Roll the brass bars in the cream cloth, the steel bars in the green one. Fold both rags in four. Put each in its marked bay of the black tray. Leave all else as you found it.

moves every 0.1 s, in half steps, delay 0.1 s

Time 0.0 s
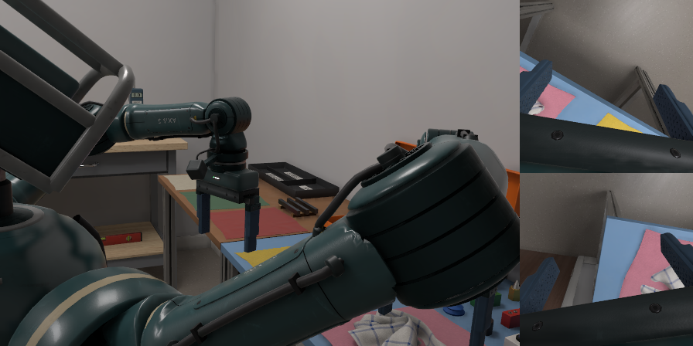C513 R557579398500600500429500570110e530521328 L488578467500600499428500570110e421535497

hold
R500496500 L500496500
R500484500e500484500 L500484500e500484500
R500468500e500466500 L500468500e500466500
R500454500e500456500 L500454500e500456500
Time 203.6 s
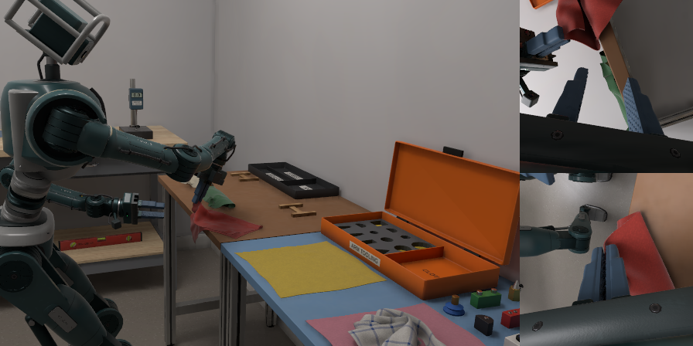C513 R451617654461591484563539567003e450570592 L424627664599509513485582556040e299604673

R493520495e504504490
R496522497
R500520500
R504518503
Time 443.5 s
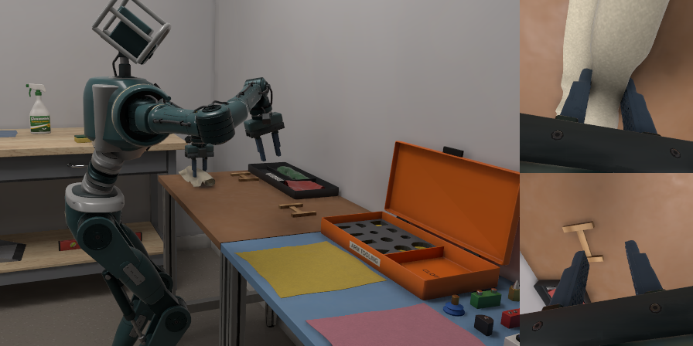C513 R511576645524597510411526462041e474541570 L439623773501600500590500544030e377546807

L500494500
hold
L500494500
L502484500
L504474501e502488500
L504470501e502486500
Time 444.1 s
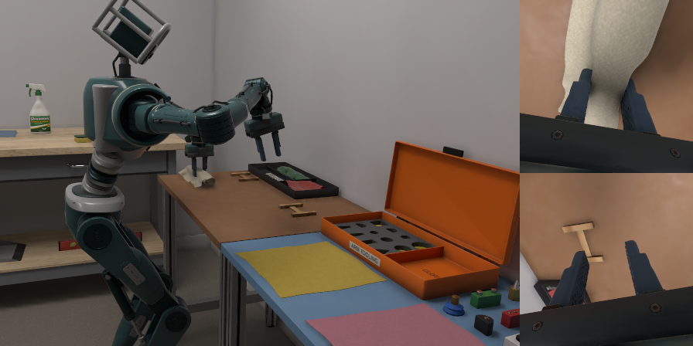C513 R511576645524597510411526462041e474541570 L440621773500600500590500544030e377545807

L504470501e500488500
L504468501
L504468501
L506470501
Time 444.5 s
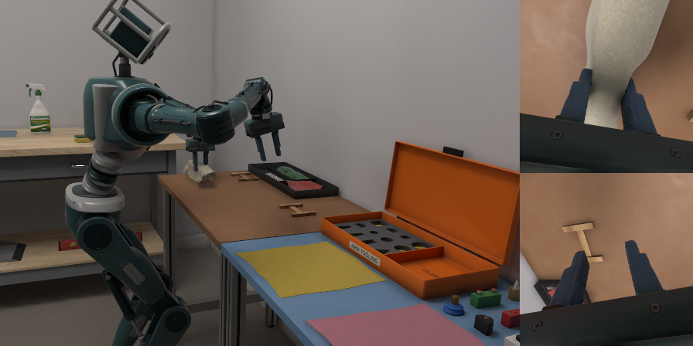C513 R511575645524597510411526462041e474541570 L441616773500600500590500544030e377543807

L510470502
L514472502
L519474505
L527478508502500498500
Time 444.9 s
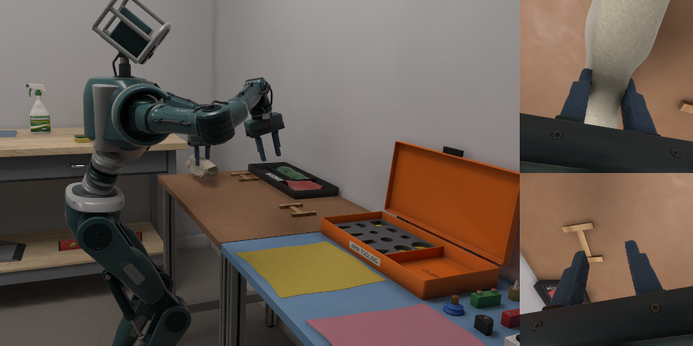C513 R511576645524597510411526462041e474541570 L443610774500600500590500544030e378541807

L535480510503502494500
L541482511503502494500
L545482511503500494500
L547484512503500492500
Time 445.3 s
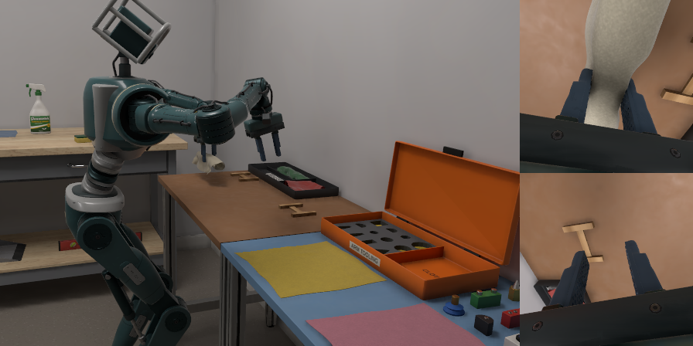C513 R511576645524597510411526462041e474541570 L451607776503600502590496543030e384541807

L546484514503502492500
L544484513503502494500e532490493
L546482514503502494500e532490493
L546482514503502494500e530490493
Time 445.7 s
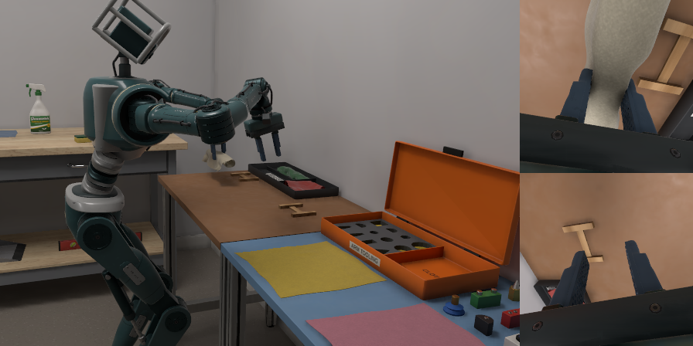C513 R511576645524597510411526462041e474541570 L462605779508600504590491542030e390539806

L545484511503500492500
L545484511503500492500
L546482514503502494500
L546486514503502494500
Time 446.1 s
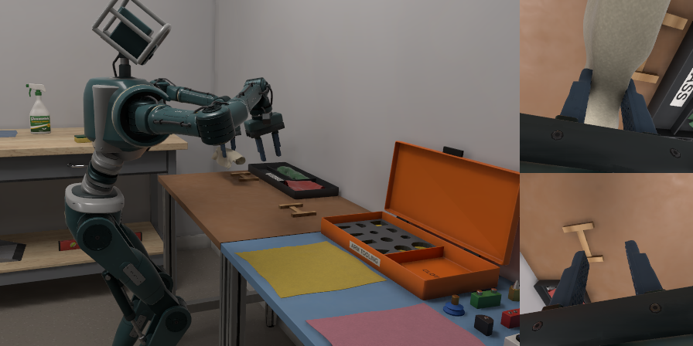C513 R511575645524597510411526462041e474541570 L472602782513599505590486541030e396538804

L545488511503500492500
L543490511503500492500
L542492513505502493500
L542494513505502493500
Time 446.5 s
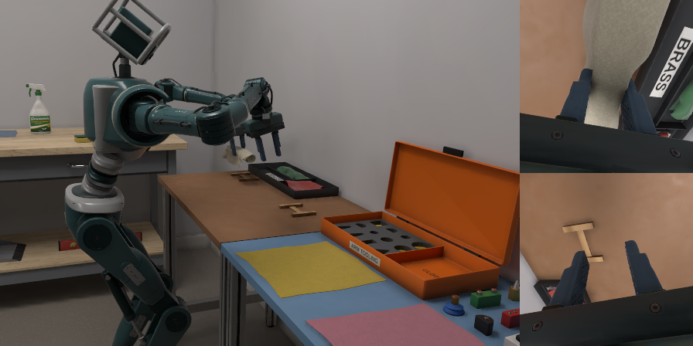C513 R511575645524597510411526462041e474541570 L482601785518598507590480540030e402539802

L542494513503500494500
L542494513503500494500e526496488
L542496513503500492500e526496488
L540496513503500492500e526502488
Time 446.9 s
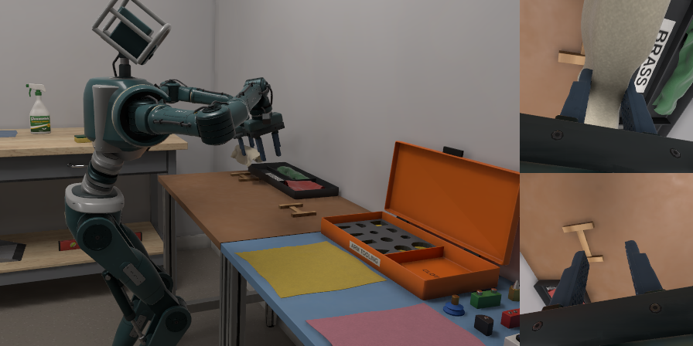C513 R512575645524597510411526462041e474541570 L492601789523597510589475539030e408539799

L542496513503500492500e522500487
L542494513503502492500
L543492511505502493500
L543494511505500493500
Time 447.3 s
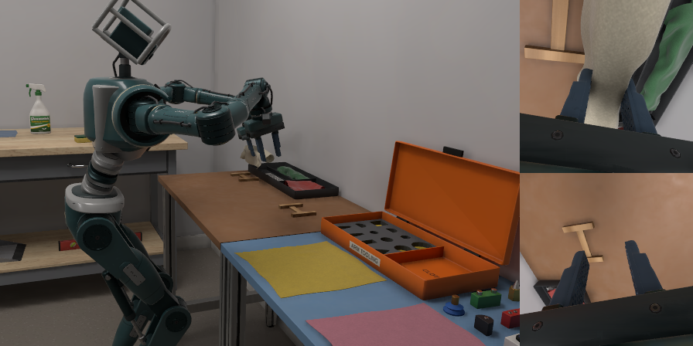C513 R512576645524597510411526462041e474541570 L501602792528595512588470538030e414540796

L539496512503500492500
L523496508
hold
hold
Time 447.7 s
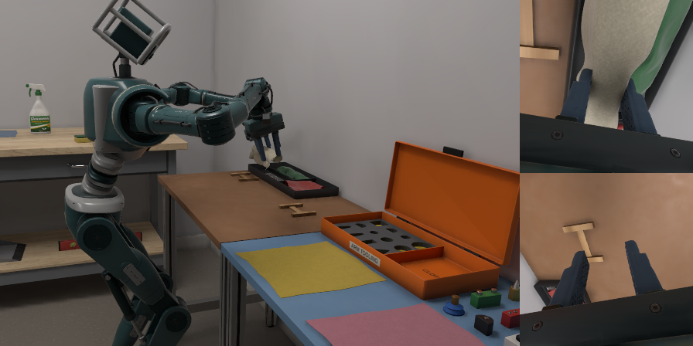C513 R512576645524597510411526462041e474541570 L508602794531594513586466537030e417541794

hold
hold
hold
L517494505503500496500
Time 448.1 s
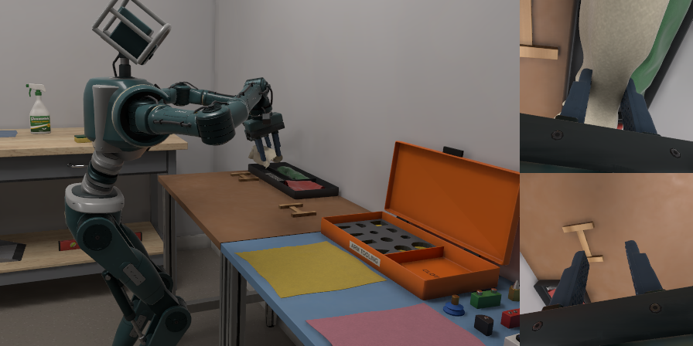C513 R512576645524597510411526462041e474541570 L508602794532594513586466537030e417541794

L537494512503500492500
L541496511503500492500
L539496512503500492500
L535498512503500494500
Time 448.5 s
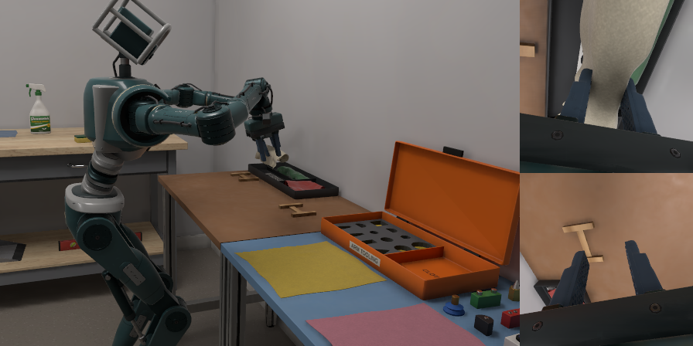C513 R512576645524597510411526462041e474541570 L517602797536592515584460536030e422543790

L531498511503500494500
L527498508503500494500
L525500510503500494500
L525500508503500494500
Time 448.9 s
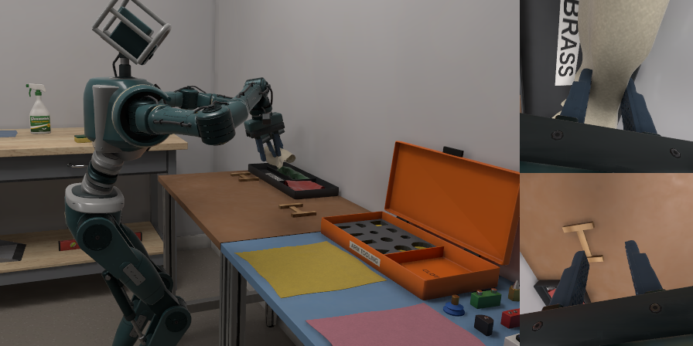C513 R511576645524597510411526462041e474541570 L523603799540590517583457536030e427545786

L523500510503500496500
L523500508503502496500
L521502507503500494500
L517504507503500494500
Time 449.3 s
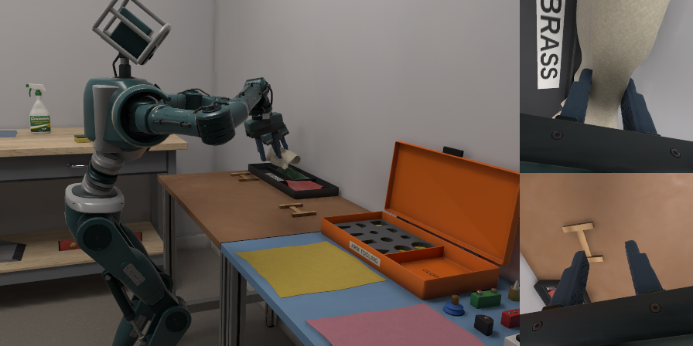C513 R512576645524597510411526462041e474541570 L529605801543589518581453535030e431547782

L513504506503500496500
L509506506
L506510501
L500510498
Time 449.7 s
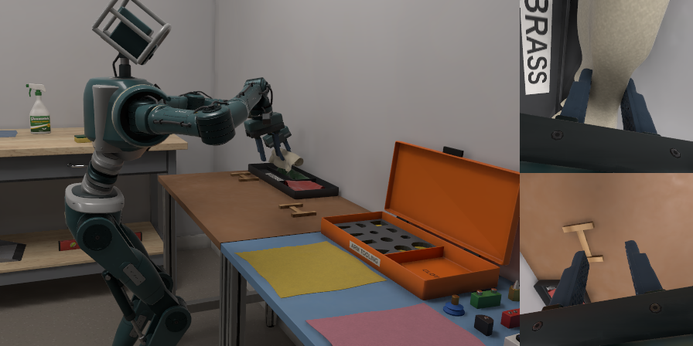C513 R512576645524597510411526462041e474541570 L531608803544588519581452534030e434550779

L494510497e497498506
L490508496500500502500e495494505
L487506496499500504500
L483504493497500506500
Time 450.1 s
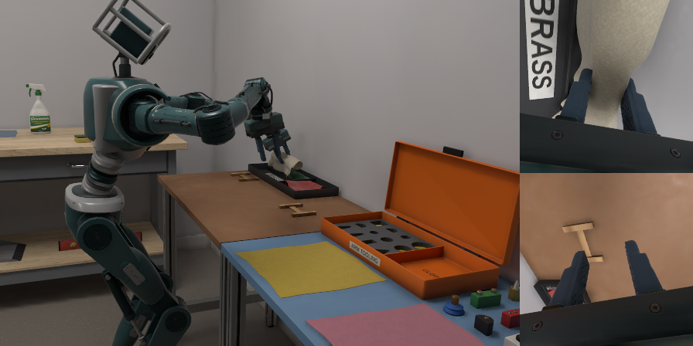C513 R512576645524597510411526462041e474541570 L530611802543588518581453534030e433550779

L479502493497500508500
L477500490497500508500
L479500491499500506500
L479502491499500506500
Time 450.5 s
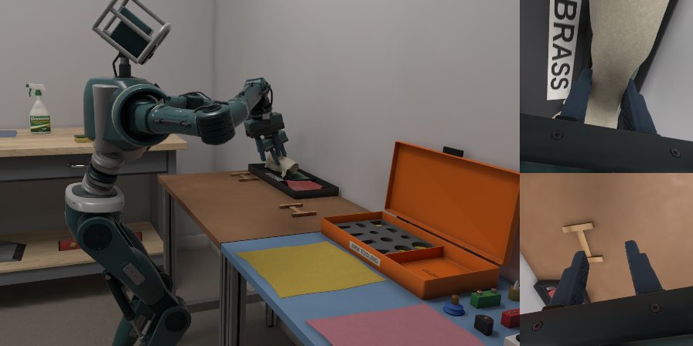C513 R511576645524597510411526462041e474541570 L525613800537591516584459536030e431549782

L481502493497500508500
L483504493497500508500
L485506492497500506500
L485506493497500506500
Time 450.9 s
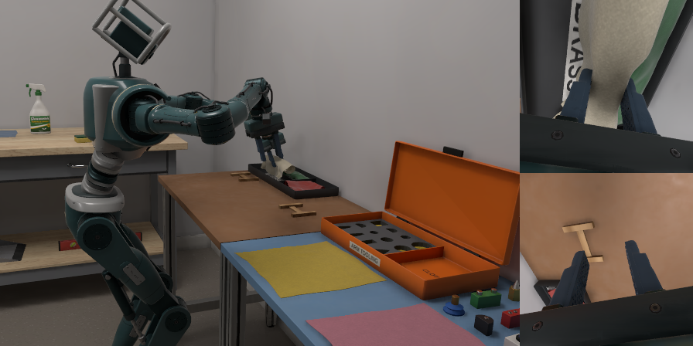C513 R512576645524597510411526462041e474541570 L521615798532594514586465537030e430550783

L485506493497500508500
L487508494499500508500
L487508494499500506500
L487508494497500506500
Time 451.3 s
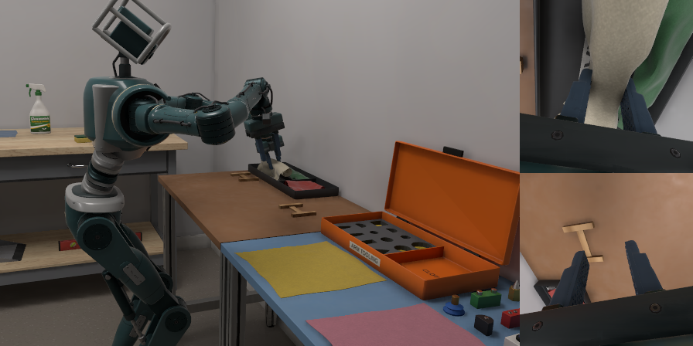C513 R512576645524597510411526462041e474541570 L518618797527596512588471537030e430551783

L487506494497500506500
L493502495499500504500
hold
hold
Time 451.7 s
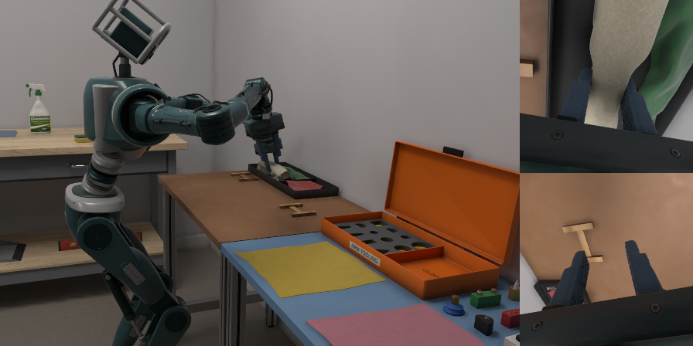C513 R512576645524597510411526462041e474541570 L516619796524597510589474538030e430552782

hold
L498496500500500500500
L496500501500500502500
L494504501499500504500
L492504499497500504500
L492504499497500504500
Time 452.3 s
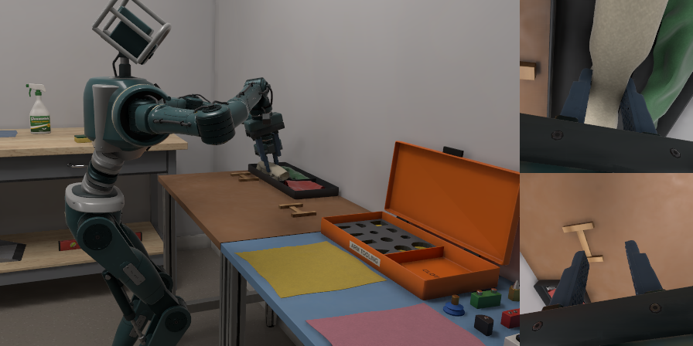C513 R512576645524597510411526462041e474541570 L516621796522597509589477538030e431552782

L492504501499500506500
L494504499
L496502499500500502500
L496502501500500502500
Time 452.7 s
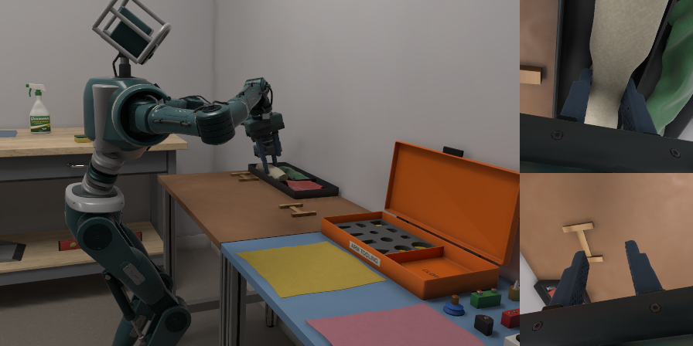C513 R512576645524597510411526462041e474541570 L514623796519598508590480538030e432553781

L498500500500500502500
L500500498
L500500498
L500500500
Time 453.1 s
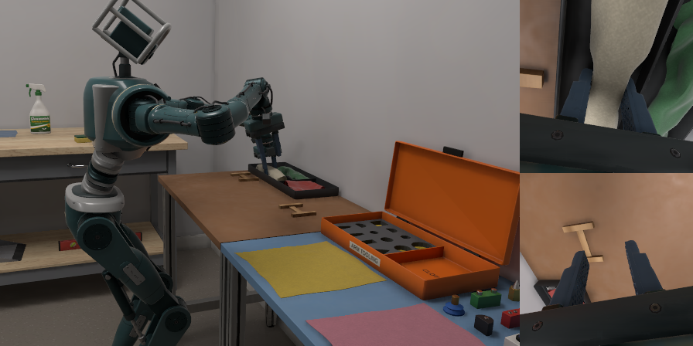C513 R512576645524597510411526462041e474541570 L514624796517598507590481538030e432554780

L498500502
L498502502
L498504502
L500502500500500502500
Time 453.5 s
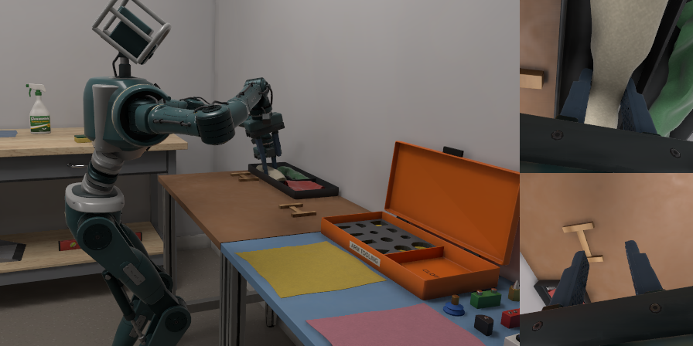C513 R511576645524597510411526462041e474541570 L514625796517598507590481538030e432555780

L500500500
L500500498
L500502500
L500504498
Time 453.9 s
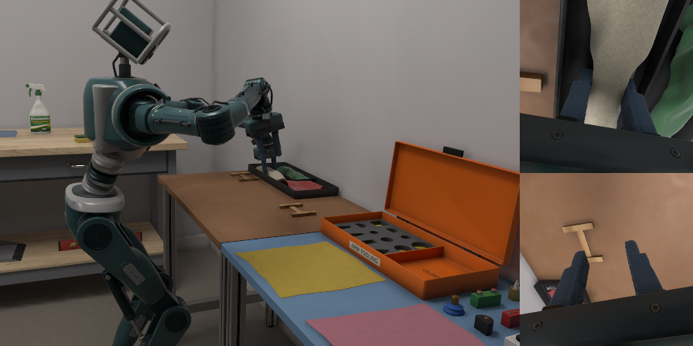C513 R511576645524597510411526462041e474541570 L514626797516598507590482539030e433555779

L500494498
hold
hold
hold
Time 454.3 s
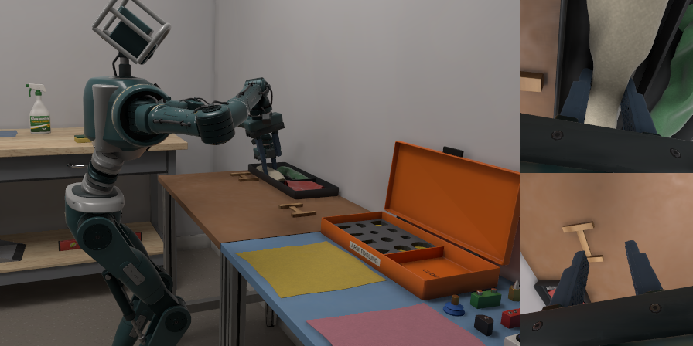C513 R511576645524597510411526462041e474541570 L514626796516598507591482538030e433555779

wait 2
L500496500500500500508
hold
L500500498500500500510
hold
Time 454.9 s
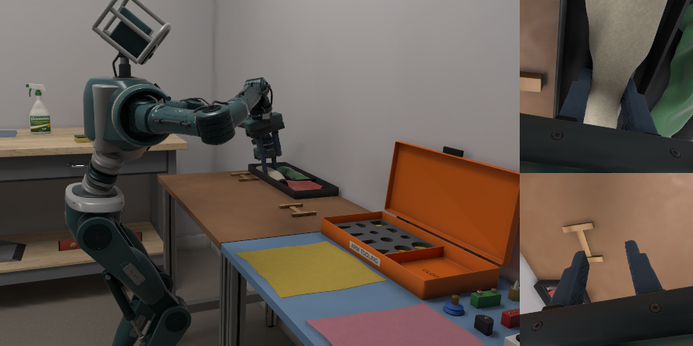C513 R511576645524597510411526462041e474541570 L514626796516598507591482539036e433555778

L498498500500500500495
hold
hold
L500506502
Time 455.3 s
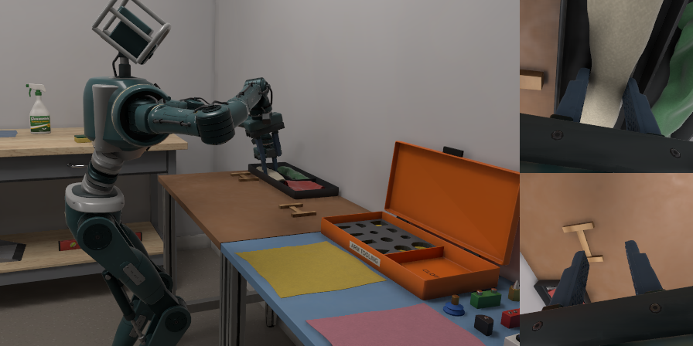C513 R511576645524597510411526462041e474541570 L514625796517598507591482538036e433555779

L500506500500500500506
L498502500
hold
hold
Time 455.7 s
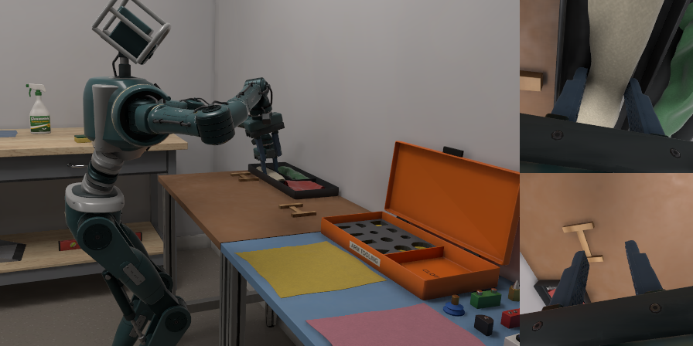C513 R511576645524597510411526462041e474541570 L514626796517598507591482538042e433556779

L500500500500500500506
hold
hold
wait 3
L500500500500500500503
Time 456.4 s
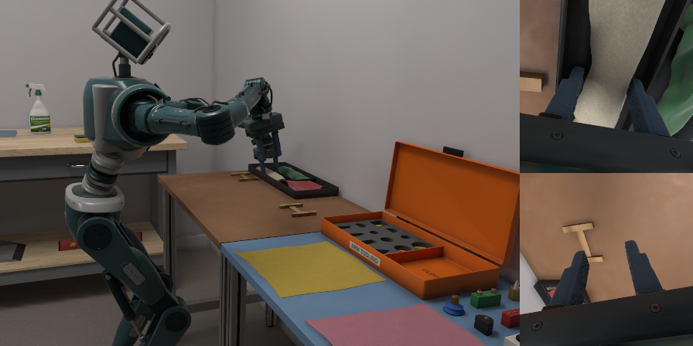C513 R511576645524597510411526462041e474541570 L514626796517598507591482538048e433556779

hold
hold
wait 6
L500492500
L498482500
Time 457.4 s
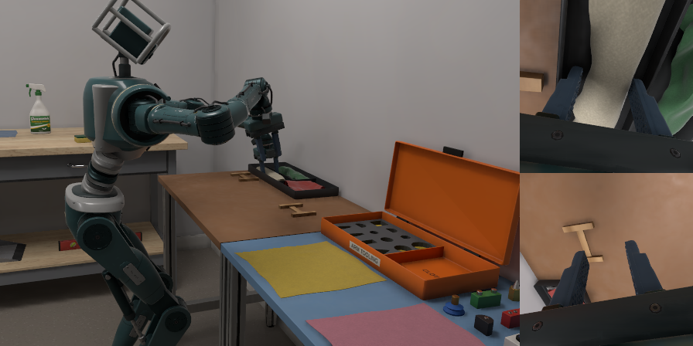C513 R511576645524597510411526462041e474541570 L514625796517598507591482538051e433555779

L498478500
L498478500
L498476498
L496476497502500498500
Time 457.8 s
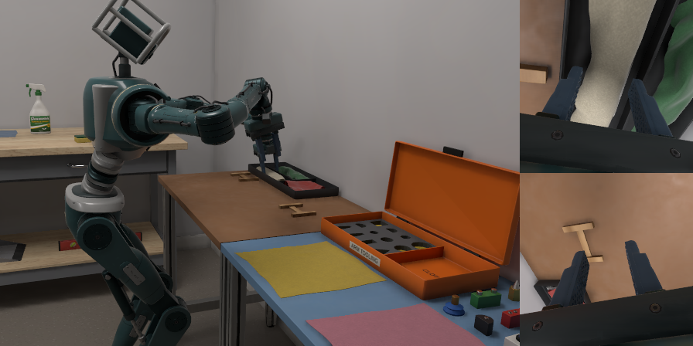C513 R511576645524597510411526462041e474541570 L513620796517598507591482538051e431553781

L494474497
L490472496500500498504
L487466494500500498500
L485464492500500498506
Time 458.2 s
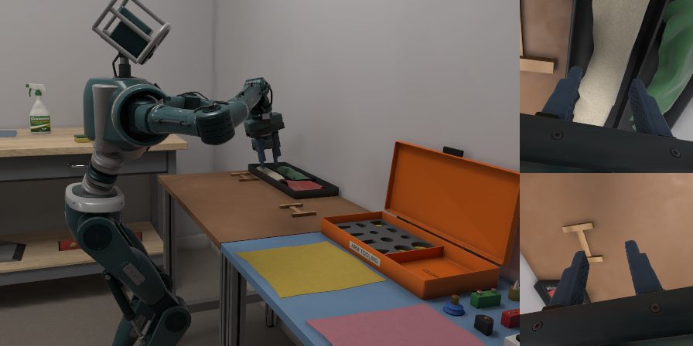C513 R511576645524597510411526462041e474541570 L511614795518598508590480538055e427549786

L483460491501500496500
L480460489501500496500e473470526
L478460488501500496500e472470524
L474462486500500498505
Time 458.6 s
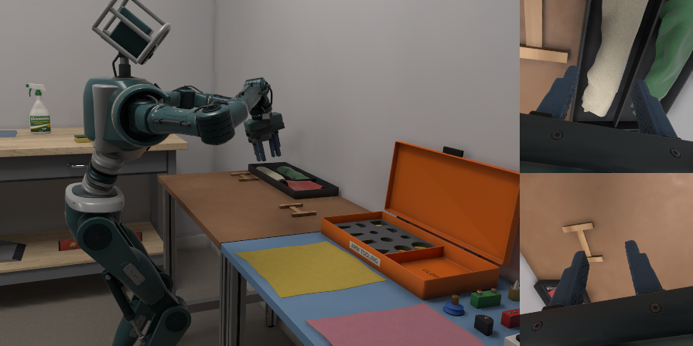C513 R511575645524597510411526462041e474541570 L507605793521597509589477538058e421543791

L468464483500500498500
L462464482502500498503
L457464479
L454466474
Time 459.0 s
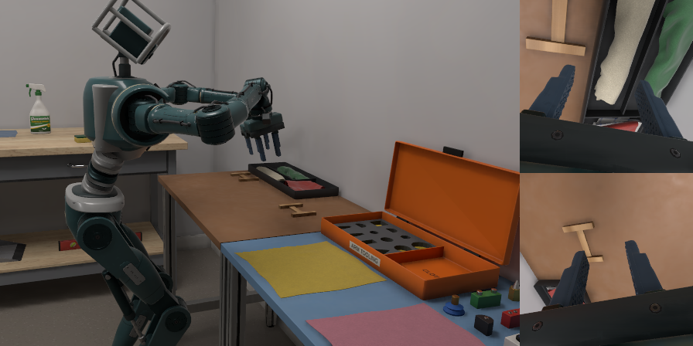C513 R511576645524597510411526462041e474541570 L500598789523597510589475538066e415540795

L452468474
L451468476498500500506
L452468474
L452468474
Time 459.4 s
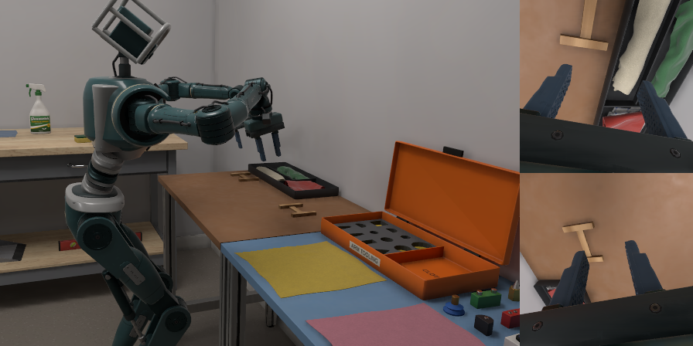C513 R511576645524597510411526462041e474541570 L488589782523597510589475538072e404536801

L452468474e470480509
L452468474500500500505
L449468476
L449468476500500502503
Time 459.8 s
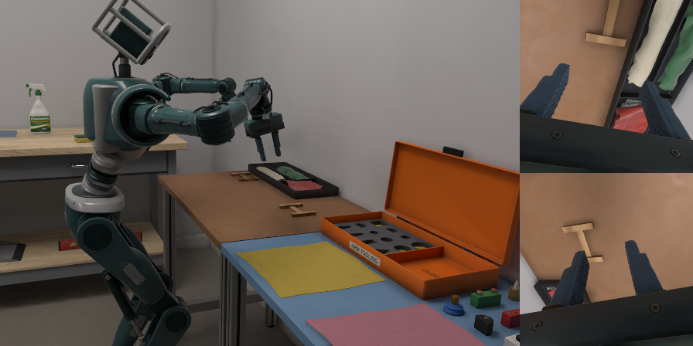C513 R511576645524597510411526462041e474541570 L477582776524597510589474538077e397533803

L450468474
L455470476500500500500
L474482486
hold
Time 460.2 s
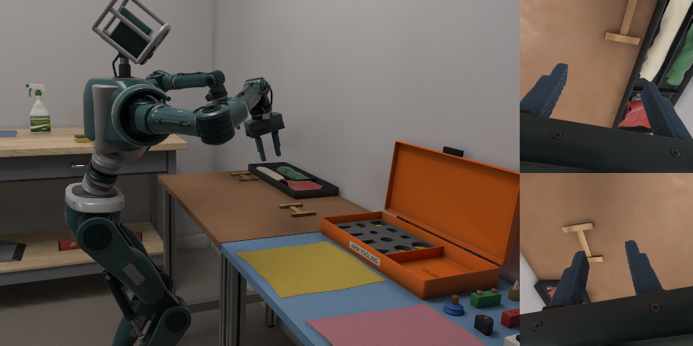C513 R511575645524597510411526462041e474541570 L468576772524597510589474538080e391531804

L500500500
L500500500
hold
hold
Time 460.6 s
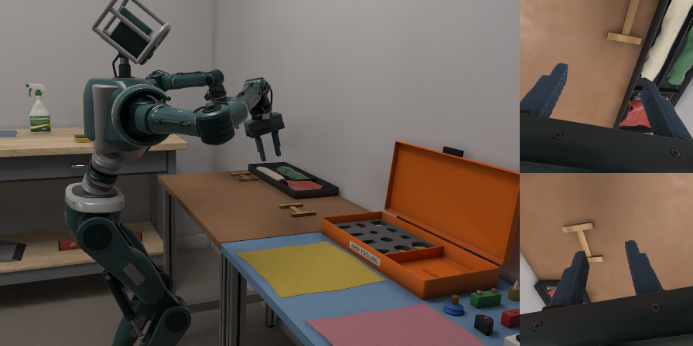C513 R511575645524597510411526462041e474541570 L468576772524597510589474538080e391531804

hold
hold
hold
hold
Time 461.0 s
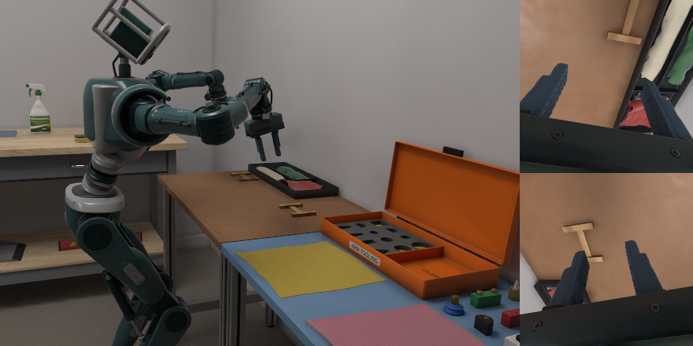C513 R511575645524597510411526462041e474541570 L468576772524597510589474538080e392531804

hold
hold
hold
hold
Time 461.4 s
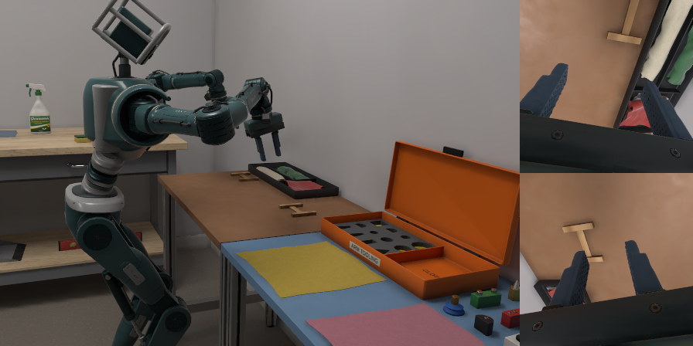C513 R511576645524597510411526462041e474541570 L468576772524597510589474538080e392531804

done
